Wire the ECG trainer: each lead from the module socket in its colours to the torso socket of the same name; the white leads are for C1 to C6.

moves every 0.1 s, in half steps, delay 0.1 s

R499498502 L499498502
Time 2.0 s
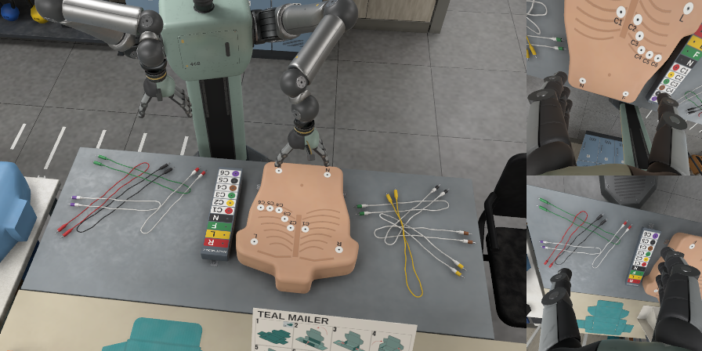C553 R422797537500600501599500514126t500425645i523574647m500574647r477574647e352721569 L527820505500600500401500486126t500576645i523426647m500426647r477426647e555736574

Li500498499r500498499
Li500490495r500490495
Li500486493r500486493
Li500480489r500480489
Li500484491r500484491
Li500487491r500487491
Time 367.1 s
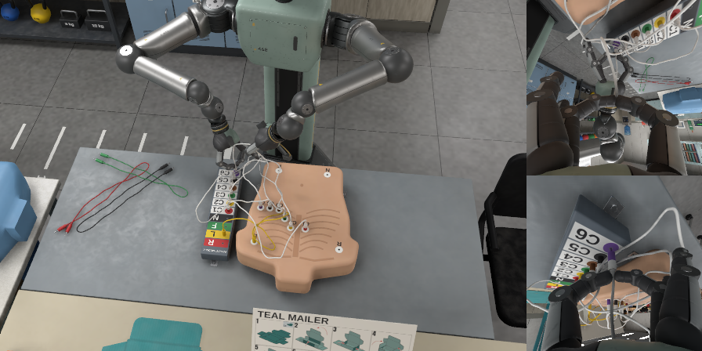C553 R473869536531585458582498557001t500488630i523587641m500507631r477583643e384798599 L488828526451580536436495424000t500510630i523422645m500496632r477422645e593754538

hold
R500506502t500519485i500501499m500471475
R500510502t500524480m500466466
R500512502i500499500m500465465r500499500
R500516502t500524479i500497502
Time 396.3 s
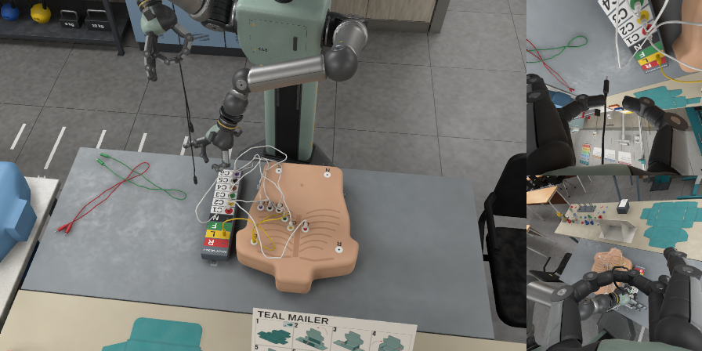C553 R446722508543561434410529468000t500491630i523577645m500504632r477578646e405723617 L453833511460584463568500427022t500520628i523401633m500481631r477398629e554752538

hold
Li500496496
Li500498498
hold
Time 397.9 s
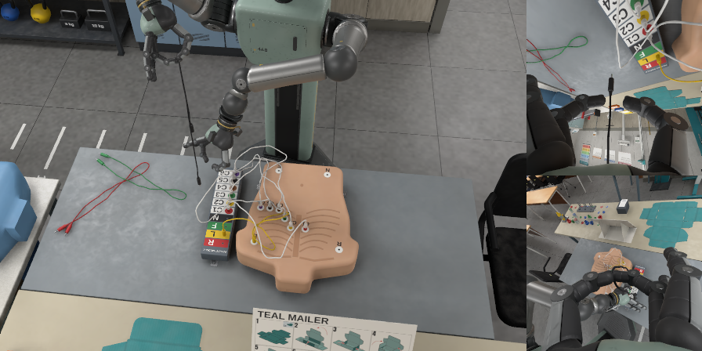C553 R446722508543561434410529468000t500491630i523577645m500504632r477578646e405723617 L453833511460584463568500427022t500521629i523398629m500481631r477398629e553752538

hold
hold
hold
L491510498
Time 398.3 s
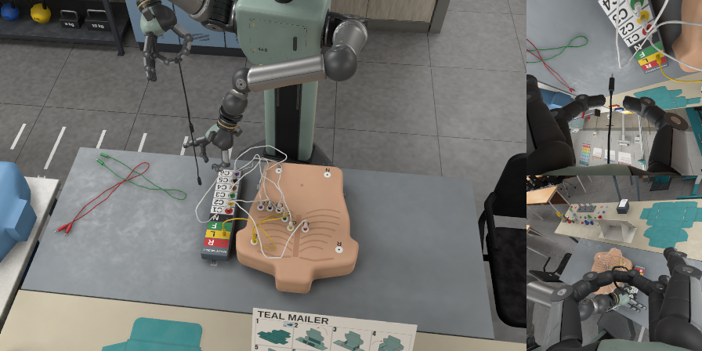C553 R446722508543562434410529468000t500491630i523577645m500504632r477578646e405723617 L453833511460584463568500427022t500521629i523398629m500481631r477398629e553752538

L479522491
L471526484
L472524480
L474518480
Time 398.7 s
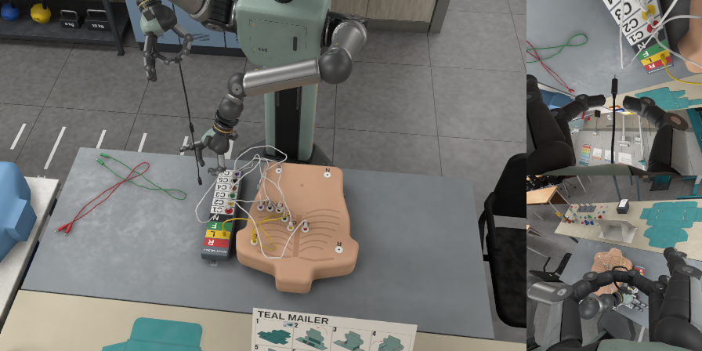C553 R446722508543562434410529468000t500491630i523577645m500504632r477578646e405723617 L448838508460584463568500427022t500521629i523398629m500481631r477398629e547756538

L479510481
L486504487
L492500494t500498500m500502500
L498498499t500495500m500505500
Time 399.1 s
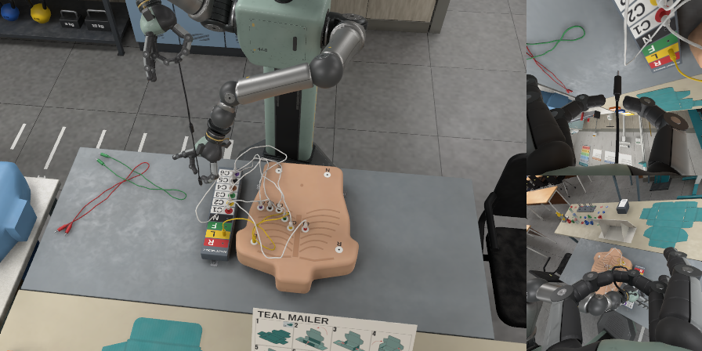C553 R446722508543562434410529468000t500491630i523577645m500504632r477578646e405723617 L443841504460584463568500427022t500521629i523398629m500481631r477398629e543759539

hold
Lm500505500
Lt500497500m500505500
Lt500497500m500505500
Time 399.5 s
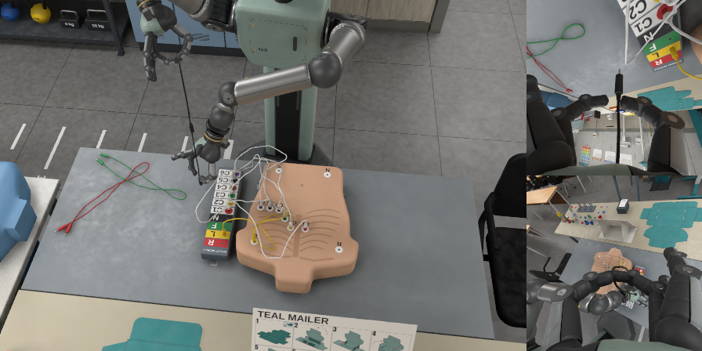C553 R446722508543561434410529468000t500491630i523577645m500504632r477578646e405723617 L443841504460584463568500427012t500516629i523398629m500486631r477398629e543759539

Lt500497500m500505500
Lt500496500m500505500
Lt500496500m500505500
Lt500496500m500505500
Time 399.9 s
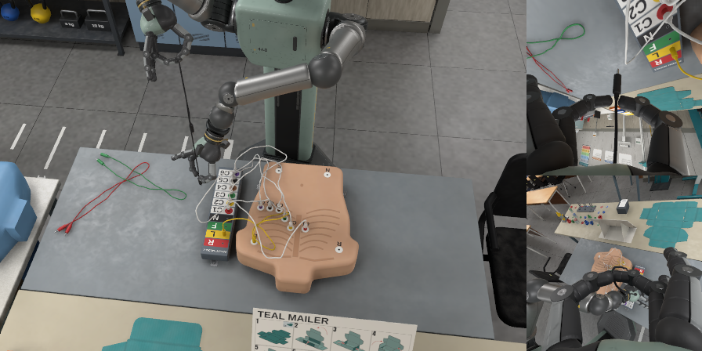C553 R446722508543561434410529468000t500491630i523577645m500504632r477578646e405723617 L443841504460584463568500427004t500514629i523398629m500491631r477398629e543759539

Lt500496500m500505500
Lt500498498i500501501m500505497r500501501
Lt500493495i500505504m500512492r500505504
Lt500489492i500506505m500518487r500506505
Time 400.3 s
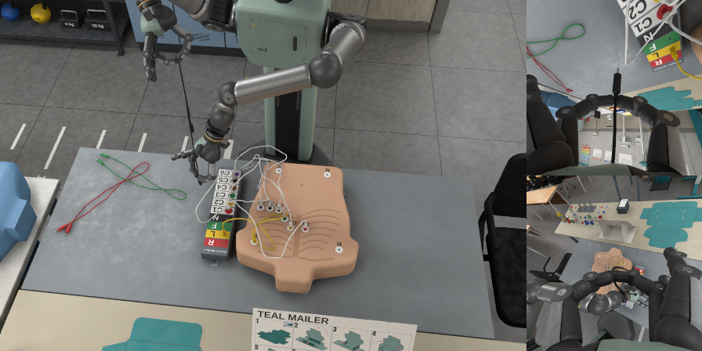C553 R446722508543562434410529468000t500491630i523577645m500504632r477578646e405723617 L443841504460584463568500427001t500512629i523399630m500494631r477399630e543759539

Lt500487492i500506505m500519486r500506505
Lt500489494i500506505m500516489r500506505
Lt500494497i500506505m500510494r500506505
Li500507505m500509495r500507505
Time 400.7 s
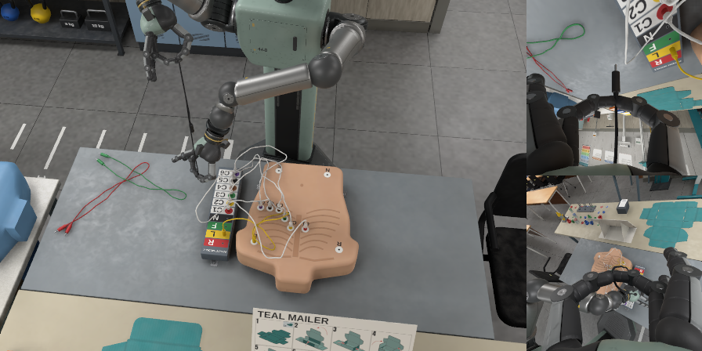C553 R446722508543562434410529468000t500491630i523577645m500504632r477578646e405723617 L443841504460584463568500427000t500511629i523405635m500495630r477405635e543759539

Li500507504r500507504
Li500505503m500510494
Li500506503r500505503
Li500507504r500507504
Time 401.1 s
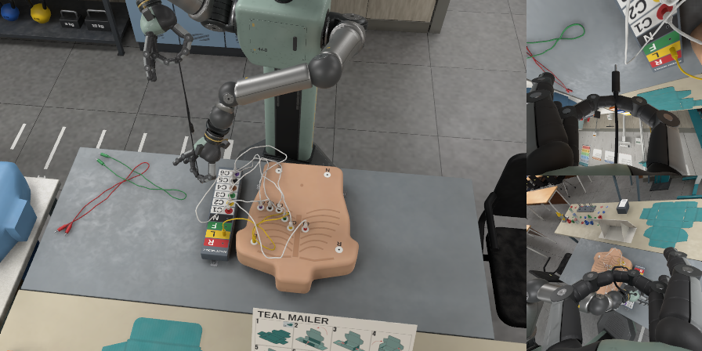C553 R446722508543561434410529468000t500491630i523577645m500504632r477578646e405723617 L443841504460584463568500427000t500511629i523413640m500495631r477413640e543759539

L511498495498498500500
R505502503 L528500481497498503500i500506503e523494494
R505512503 L549506465493500504500e546502485
R504524501 L563514455489500507500r500503501e563510478
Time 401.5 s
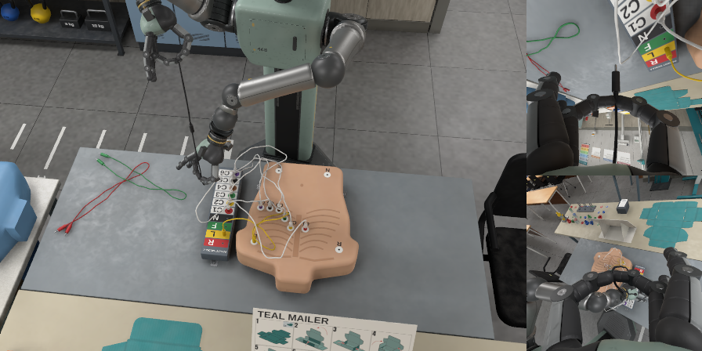C553 R446724508543561434410529468000t500491630i523577645m500504632r477578646e404724617 L448841500459582460569499427000t500511629i523420644m500495631r477419644e549758537

R504546501 L568532452487500507500i500502501
R502578501 L567558453485500508500
R500594502 L551578465485500508500
R500594502 L533580477489498507500e523552484
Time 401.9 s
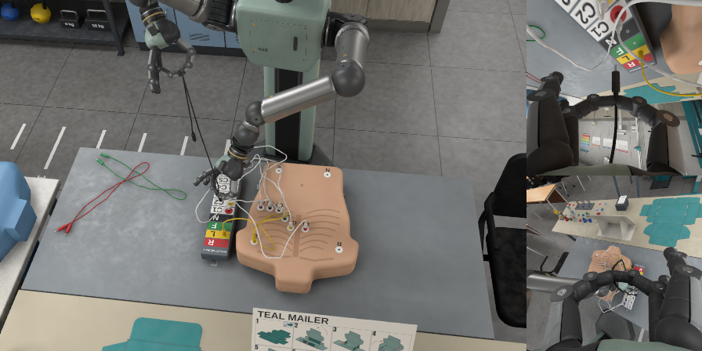C553 R446739508543561434410529468000t500491630i523577645m500504632r477578646e394733618 L462853490455575452569495428000t500511629i523422645m500495631r477421645e562766532

R503574503 L517566492493498504500
R503556505 L508550500495500503500
R503534505 L505530503497500503500
R505514503 L504514501
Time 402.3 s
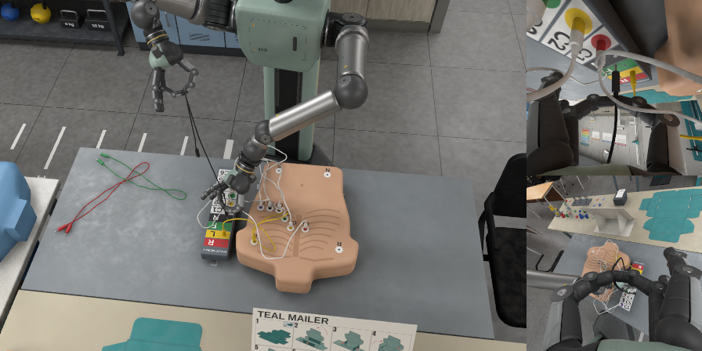C553 R446752508543561434410529468000t500491630i523577645m500504632r477578646e388741619 L463865488453572449570494428000t500511629i523422645m500495631r477421645e563773530

R504502501502500500500
R502498501
hold
hold
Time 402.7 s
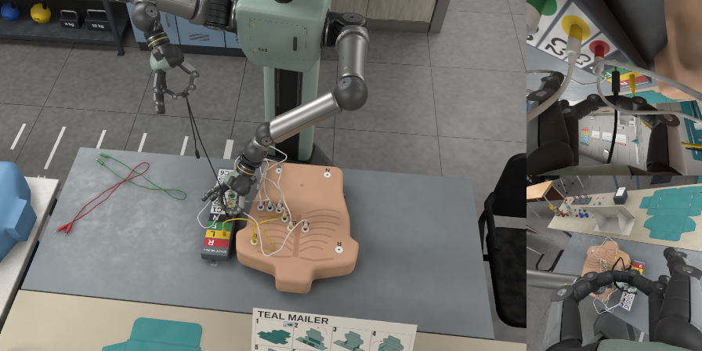C553 R446753508543562434410529468000t500491630i523577645m500504632r477578646e388741619 L464865488453572449570494428000t500511629i523422645m500495631r477421645e563774530

hold
L500496502
hold
hold
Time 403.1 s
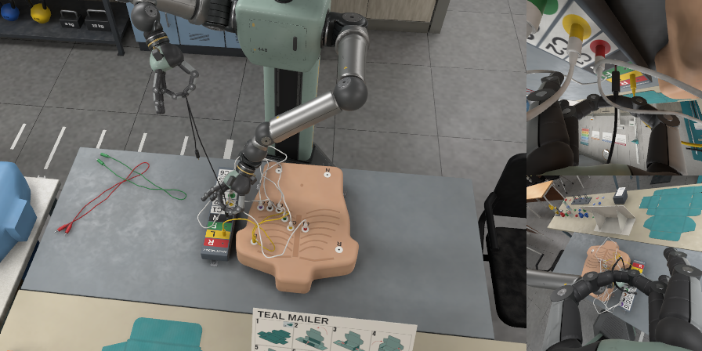C553 R446753508543562434410529468000t500491630i523577645m500504632r477578646e388741619 L463865488453572449570494428000t500511629i523422645m500495631r477421645e563774530

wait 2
R504502501 L500500502
R504506501 L500502502
R503508503 L500504502
R503510503 L502504501
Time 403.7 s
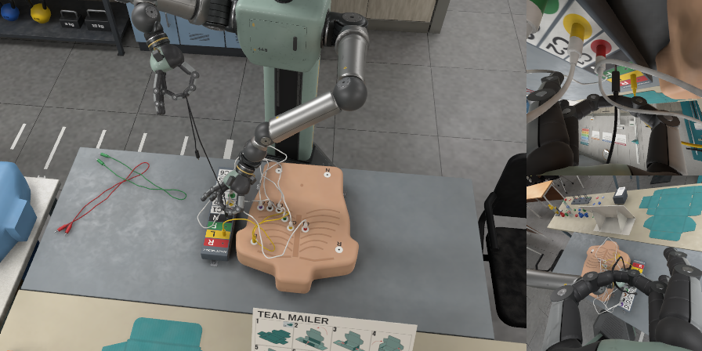C553 R446754508543562434410529469000t500491630i523577645m500504632r477578646e388741619 L463866488453572449570494428000t500511629i523422645m500495631r477421645e562774530

R503510503 L502504501
R502508501 L502504501
R504506501 L502506501
R504506501 L502506501
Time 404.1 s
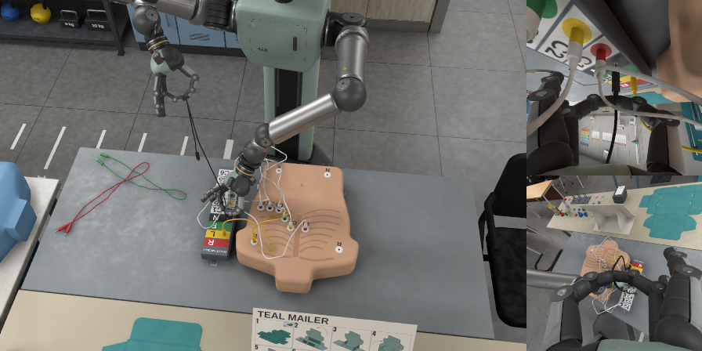C553 R446756508543562434410529468000t500491630i523577645m500504632r477578646e387743619 L463867488453572449570494428000t500511629i523422645m500495631r477421645e562775530

R505504503 L502506501
L502506501
Lr500501500
Lt500492495m500513492
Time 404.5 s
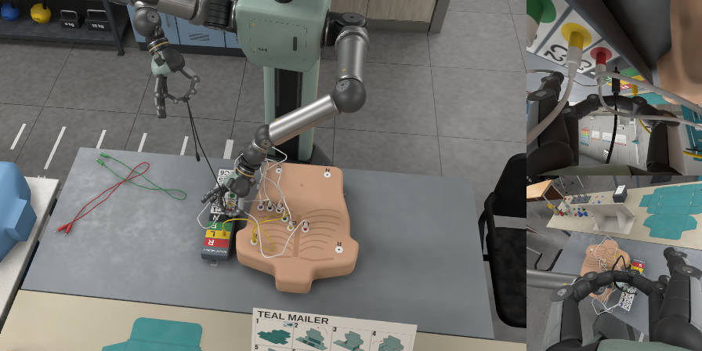C553 R446757508543562434410529468000t500491630i523577645m500504632r477578646e387743619 L463868488453572449570494428000t500511629i523422645m500495631r477422645e562776530

Lt500491494m500515490
Lt500490494m500516489
R502498501 Lt500489493m500518488
Lt500488493m500519487
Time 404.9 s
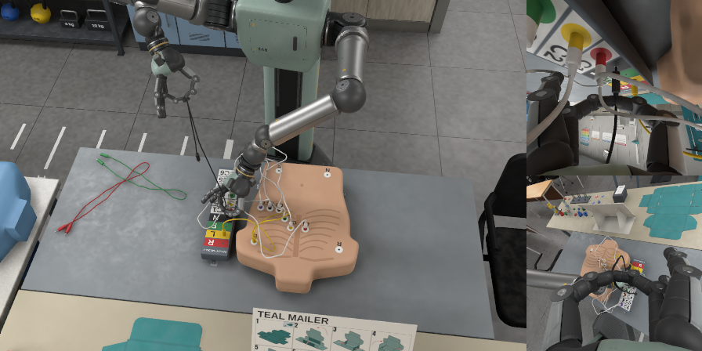C553 R446757508543562434410529468000t500491630i523577645m500504632r477578646e387743619 L463868488453572449570494428000t500511628i523422645m500495630r477423645e562776530

Lt500488492m500519486
L503504503t500483488i500499499m500526478r500498500
L505508503t500478482m500532468
L505512503m500532467r500499500
L505514503i500501500m500530471r500501500
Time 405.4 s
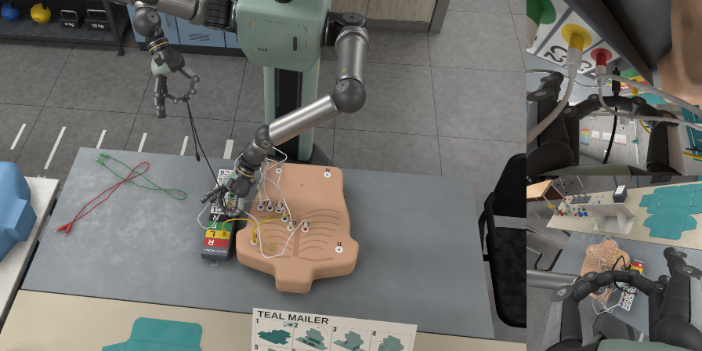C553 R446757508543562434410529468000t500491630i523577645m500504632r477578646e387743619 L463869488453572449570494428000t500508627i523421644m500498628r477420645e562777530

L505516503t500479484m500530470
L505520503r500501500
L505524503
L505522503
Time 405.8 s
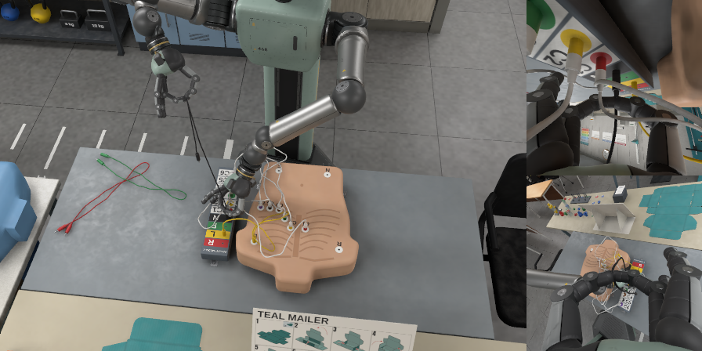C553 R446757508543562434410529468000t500491630i523577645m500504632r477578646e387743619 L463870488453572448570494429000t500508627i523422645m500498628r477422645e562778530

L505524503e492512500
L505528505e490510500
L505532505m500531471e494518500
L505536505e494520500
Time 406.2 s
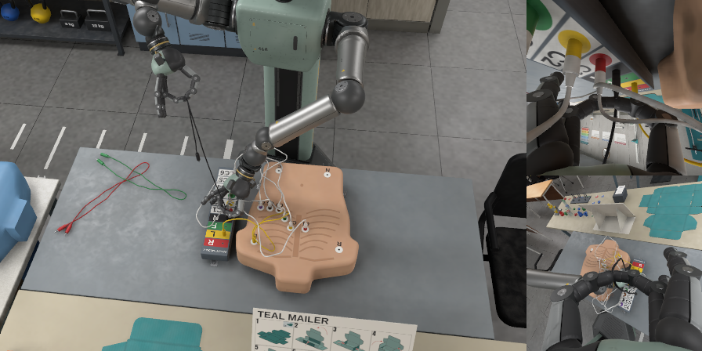C553 R446757508543562434410529468000t500491630i523577645m500504632r477578646e387743619 L463870488453571448570494429000t500508626i523422645m500497628r477422645e561778530

L508540506
L508546506501502498500
L501502498500500500500
Lm500531472
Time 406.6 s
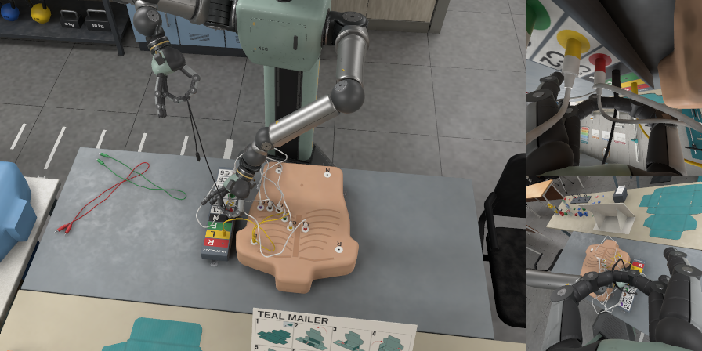C553 R446757509543562434410529468000t500491630i523577645m500504632r477578646e387743619 L463870488453571448570494429000t500508626i523422645m500497628r477422645e561777530

hold
Lm500531470
L503502503
hold
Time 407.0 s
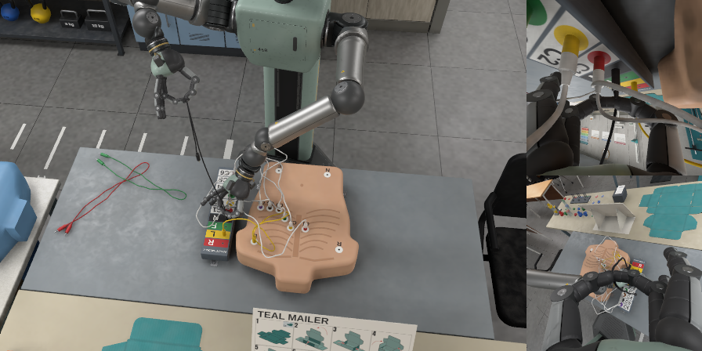C553 R446757508543562434410529468000t500491630i523577645m500504632r477578646e387743619 L462870487453571448570494429000t500508627i523422645m500497628r477422645e561778530

hold
Lt500480485i500499500m500530472r500499500
Lt500489492i500491496m500518485r500490495
Lt500501499i500482490m500499498r500483491
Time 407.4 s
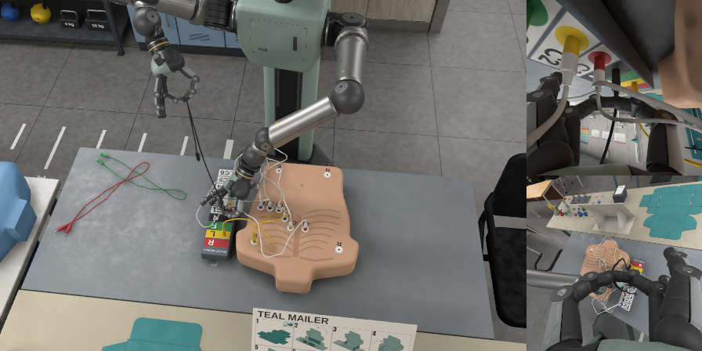C553 R446757508543562434410529468000t500491630i523577645m500504632r477578646e387743619 L462870487453571448570494429000t500508627i523422645m500497628r477421645e561778530

Lt500508502i500482489m500488502r500478485
Lt500509502i500487491m500487502r500483488
Lt500509503i500489491m500487503
Li500491492m500494501r500496496
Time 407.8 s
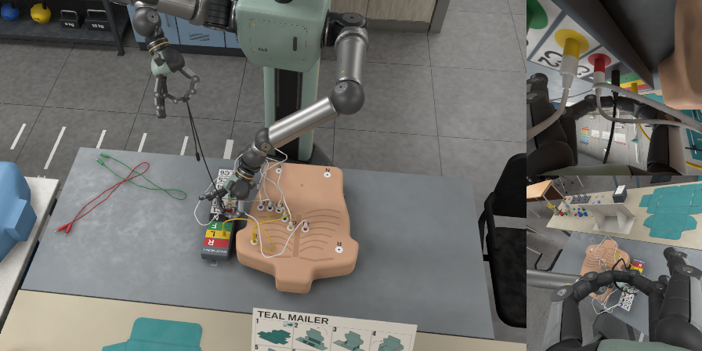C553 R446757508543562434410529468000t500491630i523577645m500504632r477578646e387743619 L462871487453571448570494429009t500514628i523403634m500487630r477401633e561778530

Lt500501501i500492493m500499501r500497497
L506492507t500501500i500497497m500499500r500497497
L513476517t500503500i500500501m500497500
L515456529e515468502
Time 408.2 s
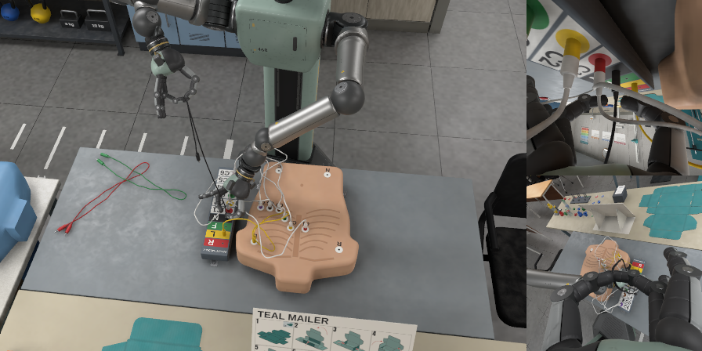C553 R446757508543562434410529468000t500491630i523577645m500504632r477578646e387743619 L463869489453571448570494429017t500518629i523396627m500483631r477400632e562776530

L515440542e514456505
L509426551502500500500e513446509
L504412557505500497500t500501500
L497404561509500496500
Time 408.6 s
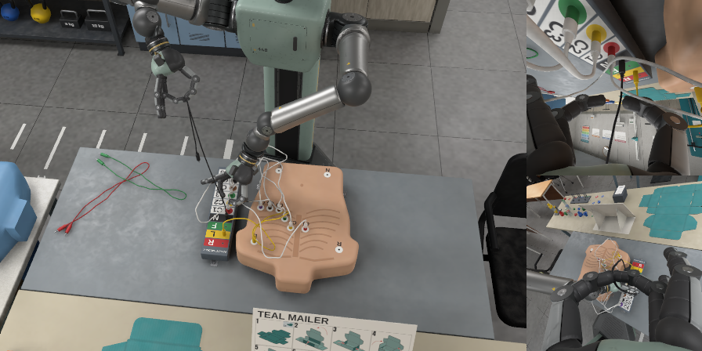C553 R446757508543562434410529468000t500491630i523577645m500504632r477578646e387743619 L465853499453572449570495429022t500520629i523397629m500481631r477400631e566764532

L491396564511500495500e491430523
L488396561511502493500e484428529
L482392560513502493500e481430532
L479400555515500492500e477440532
